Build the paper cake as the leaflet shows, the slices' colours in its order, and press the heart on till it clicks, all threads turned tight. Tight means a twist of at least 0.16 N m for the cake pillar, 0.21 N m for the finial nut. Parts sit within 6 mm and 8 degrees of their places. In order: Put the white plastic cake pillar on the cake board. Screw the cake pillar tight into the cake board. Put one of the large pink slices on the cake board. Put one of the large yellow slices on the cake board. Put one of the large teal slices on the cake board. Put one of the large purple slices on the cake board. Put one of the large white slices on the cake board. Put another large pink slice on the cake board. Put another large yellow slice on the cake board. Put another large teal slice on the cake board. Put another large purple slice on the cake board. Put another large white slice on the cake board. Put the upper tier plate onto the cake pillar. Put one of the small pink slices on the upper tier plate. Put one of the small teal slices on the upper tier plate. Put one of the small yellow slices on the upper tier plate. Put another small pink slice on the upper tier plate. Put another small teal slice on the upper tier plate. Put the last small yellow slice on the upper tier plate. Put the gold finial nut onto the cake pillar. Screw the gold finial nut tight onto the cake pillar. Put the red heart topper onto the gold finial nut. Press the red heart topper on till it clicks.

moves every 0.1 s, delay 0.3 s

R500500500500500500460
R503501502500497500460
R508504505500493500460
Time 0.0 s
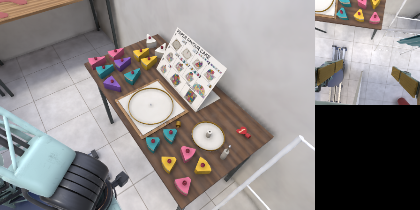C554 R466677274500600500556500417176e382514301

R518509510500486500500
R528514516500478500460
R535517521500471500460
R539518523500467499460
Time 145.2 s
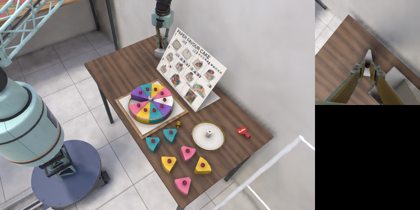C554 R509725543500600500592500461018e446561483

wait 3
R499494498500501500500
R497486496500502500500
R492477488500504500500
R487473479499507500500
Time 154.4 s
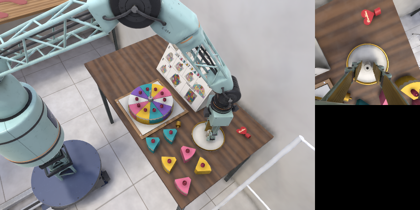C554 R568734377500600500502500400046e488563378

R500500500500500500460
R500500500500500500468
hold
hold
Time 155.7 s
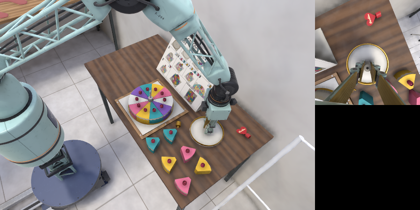C554 R561721381502600500502500400022e479546382

R450470532
R449472533
R448475533
R447477534
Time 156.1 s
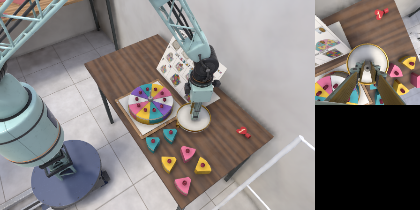C554 R541707394503600500502500400022e465527390

R446480534
R446483534
R449488533
R453492530
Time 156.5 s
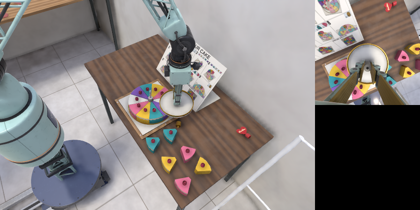C554 R519696408502600500502500400022e450512399

R461497524
R471501518
R483505511
R492506506
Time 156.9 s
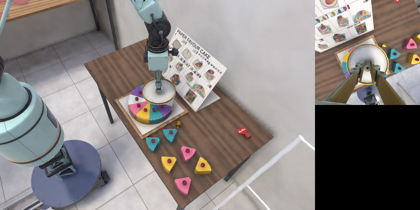C554 R498692421502600499502499400022e439504408

R497504502
hold
hold
R500503500
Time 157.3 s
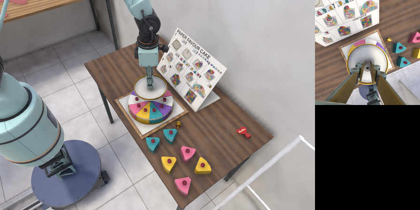C554 R492693425500600500502500400022e438505410

R500506500
R500509500
R500510500
R500509500
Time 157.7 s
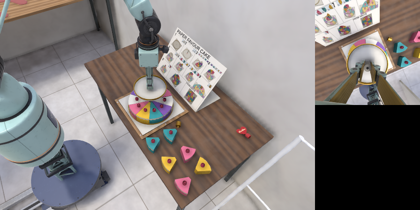C554 R491694425500600500502500400022e439505410

R500507500
R500504500
R500502500
hold
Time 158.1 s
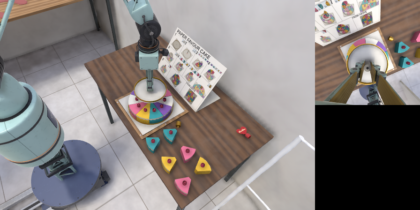C554 R491698425499600500502500400022e442508411

R500500500
hold
hold
R500503500
R500508500
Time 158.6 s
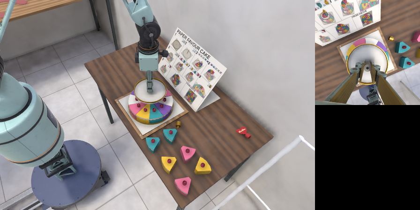C554 R491699425500600500502500400022e443508411

R500514500
R500517500
R500518500
R500518500
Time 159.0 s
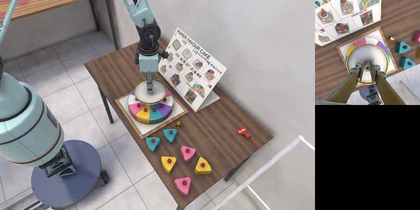C554 R491703425499600500502500400022e445510412

R500516500
R500513500
R500509500
R500506500500500500515
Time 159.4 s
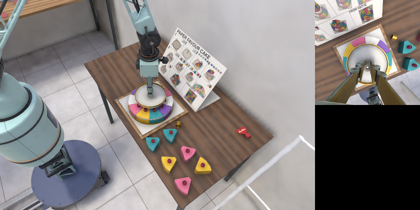C554 R492710425499600500502500400022e451516413

hold
R500501500
hold
hold
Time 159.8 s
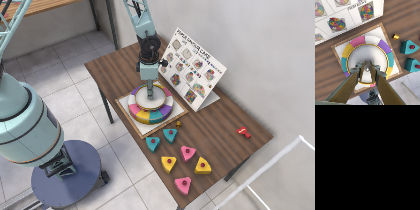C554 R491713425499600500502500400027e453518414

hold
R500490500
R501480499
R502468493500499499500
R505464485500497500500
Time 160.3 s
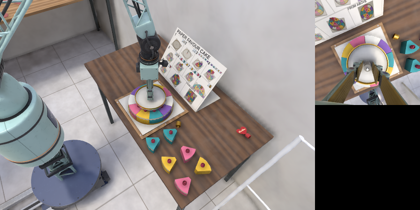C554 R491713425499600500502500400038e452517413

R509469472500495500500
R514481460500493501500
R519495448500491501500
R522501441499490501500
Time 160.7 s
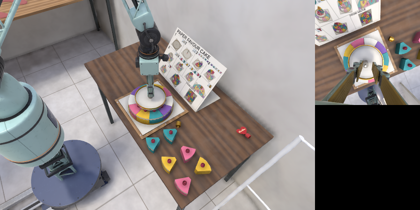C554 R493700421501600500505500400038e443507406

R521504438499490500500
R522505438499489499500
R521507437498489499500
R521508438498490499500
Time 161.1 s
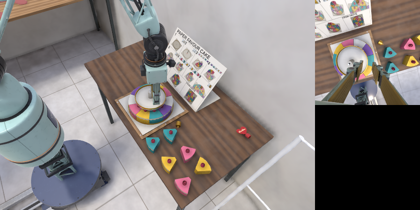C554 R501697399499600501519501402038e447508390

R521510439498490499500
R521513439498490499500
R521516439497490499500
R521517439497490499500
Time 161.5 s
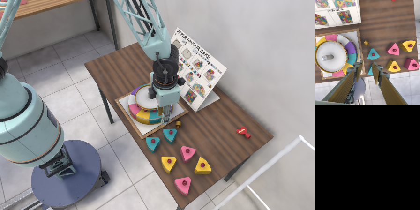C554 R510700373500600502534502406038e452513372

R521518440498489499500
R521520440498489499500
R521520441497490499500
R519519444497491498500
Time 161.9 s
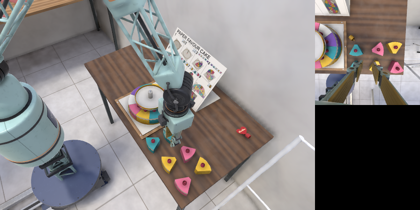C554 R519706347499600502548502412038e459522356

R517517452498492498500
R514514461498494498500
R510510474498496499500
R505506485498497499500
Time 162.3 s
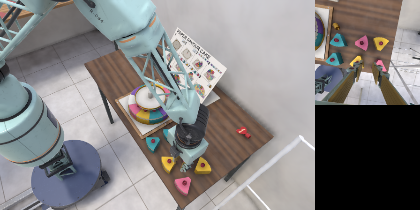C554 R527713323499600502560502420038e464533341

R502503493
R501501498
hold
hold
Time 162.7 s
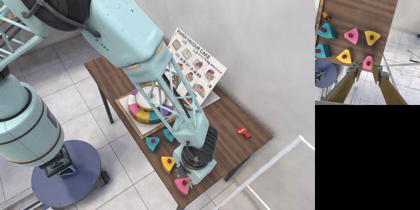C554 R530717313499600502565502424038e465537336

R500506500
R500513500
R500519500499501500500
R500520500
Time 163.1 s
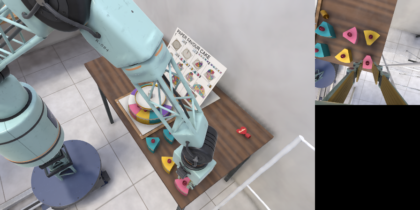C554 R531717313500600501565500424038e466537336

R500515500
R500508500
R499503500
hold
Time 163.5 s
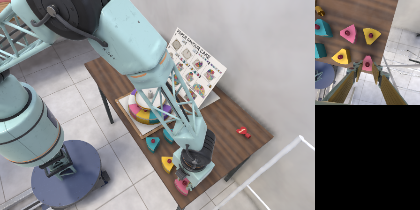C554 R531725313500600500564500424038e469543335

R500501500
R500499500500500500477
hold
R500500500
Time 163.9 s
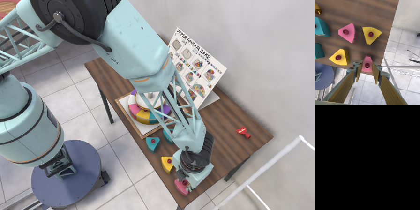C554 R531726313500600500564500424038e469543335

hold
hold
R500500500500500500494
hold
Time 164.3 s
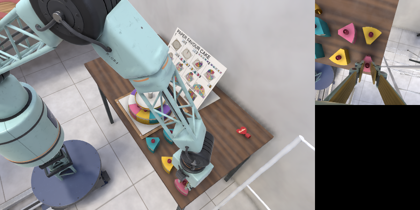C554 R531726313500600500564500424018e469543335

hold
R500492500
R499483502
R495470509
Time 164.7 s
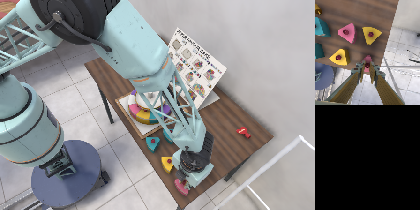C554 R531726313500600500564500424018e469543335

R491463517
R485463529501501500500
R480469540501501501500
R476476548501502502500
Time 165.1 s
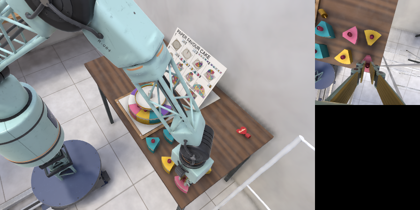C554 R529715317501600499564499423018e464534339

R474478553
R473479554501502502500
R473479554
R472481554502501502500
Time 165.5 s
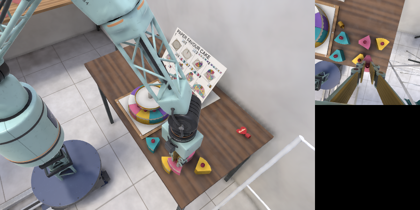C554 R519704336502600499563498422018e456520352

R472484555502502502500
R472485556502502502500
R472487556502502502500
R471489556
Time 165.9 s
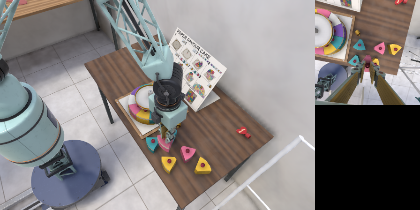C554 R508696358502600498561498420018e447509367

R471491557502502502500
R472493557502502502500
R471494557502502502500
R472495555
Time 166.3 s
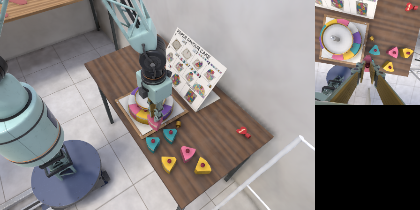C554 R496690382502600498558498419018e439502382

R473495553502501502500
R478496545502502502500
R482497536
R488498524
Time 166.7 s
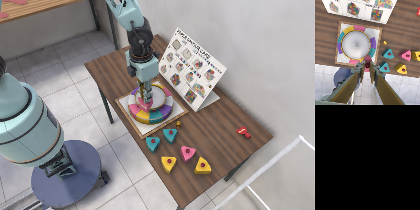C554 R484688405501600498556497417018e432498397

R493499515
R496500507
hold
hold
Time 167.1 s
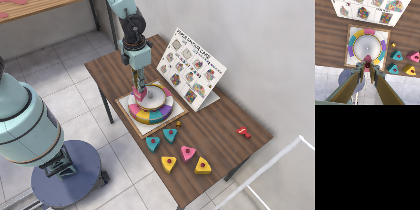C554 R478687416500600499556499417018e428496404

R501500500
hold
hold
R500504501
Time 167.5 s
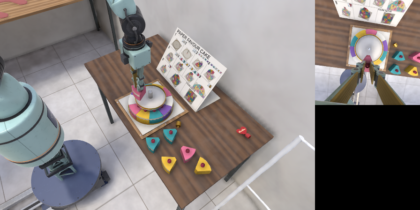C554 R478687417500600500555500417018e428496404

R501508501
R504515502
R505519503
R506522504
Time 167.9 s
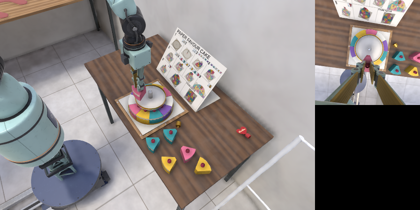C554 R478689417500600500555500417018e430497404

R506520504
R505517503
R503514502
R501512501
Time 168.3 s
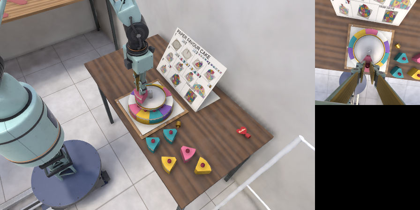C554 R481697418499600500555500417018e438504407

R499509500
R499506500
R500503500500500499511
R500502500
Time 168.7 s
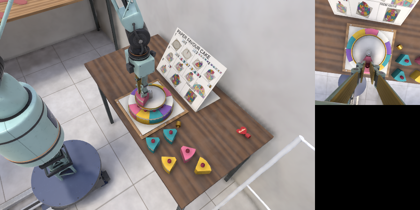C554 R481703419500600500555500417018e442507408

hold
hold
hold
hold
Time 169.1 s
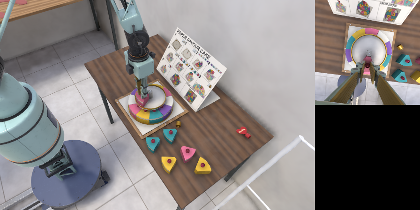C554 R481704419500600500555500417029e443508409

R500493499
R502486498
R506480493
R512482487500500501509
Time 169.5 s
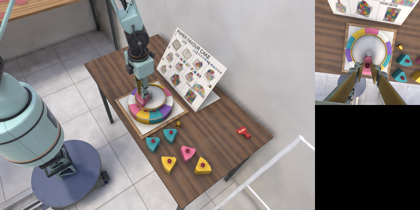C554 R481703419500600500555499417029e442507408

R520492477
R527505469
R533517462500500500500
R534523459
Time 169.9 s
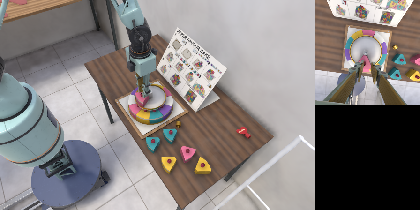C554 R486696413500600500556500417035e439504403

R535526458
R536526458
R535525459
R533523461
